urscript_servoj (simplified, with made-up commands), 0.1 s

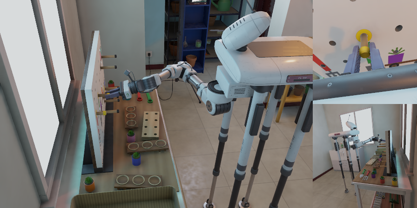R joints 74 94 -73 129 -142 60 68, 807 -59 349, 96 2 -26, 2 -100 0, 20. Torso joints 618. Base. Camera 679 1201 1116, -8 -83 -55, -100 9 0
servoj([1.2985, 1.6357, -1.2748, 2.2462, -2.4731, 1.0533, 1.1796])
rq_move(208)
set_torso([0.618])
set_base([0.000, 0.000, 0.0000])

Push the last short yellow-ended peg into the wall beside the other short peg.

servoj([1.2566, 1.6297, -1.2924, 2.1863, -2.4917, 1.0346, 1.1678])
rq_move(254)
set_base([0.000, 0.000, 0.0001])
